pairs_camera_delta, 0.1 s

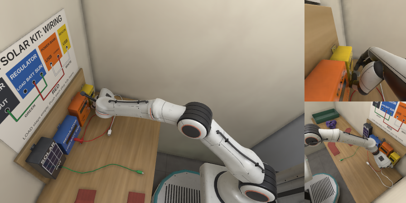R -355 4 988, -65 33 68, 32 -70 64, 2, tips 26 49 155, 27 82 157, 9 64 89, -15 61 79, -31 59 72. Camera 892, 16 -64 -75

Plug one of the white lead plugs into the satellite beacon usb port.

position x=+0 y=+0 z=+1 grip=+1 thumb thumb_x=-2 thumb_y=-1 thumb_z=-1 index index_x=+0 index_y=+1 index_z=+0 middle middle_x=+0 middle_y=+0 middle_z=+0 ring ring_x=+0 ring_y=+0 ring_z=+1 little little_x=+1 little_y=+0 little_z=+0
